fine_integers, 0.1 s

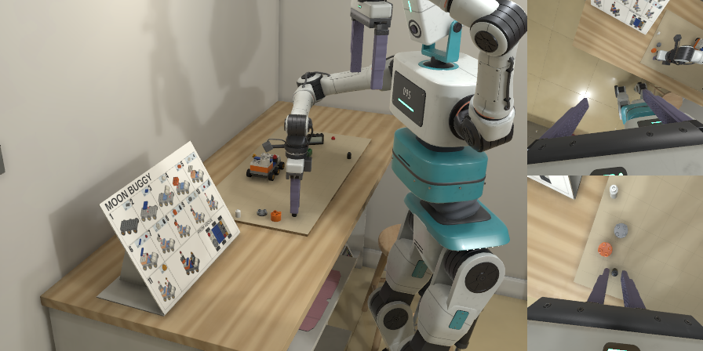R 406 -144 41, 0 -1 -100, -31 -95 1, 28. L 330 174 530, 0 0 -100, 0 -100 0, 128. Base. Camera 818 1492 923, -17 -89 -42, -98 19 0
40578,-14438,4139,30967,-4932,47,2848,32972,17371,52991,31413,7,0,12800,0,0,0

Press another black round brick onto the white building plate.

40643,-14435,3367,30978,-4933,60,2848,32975,17365,52988,31415,7,0,12800,-1,0,0
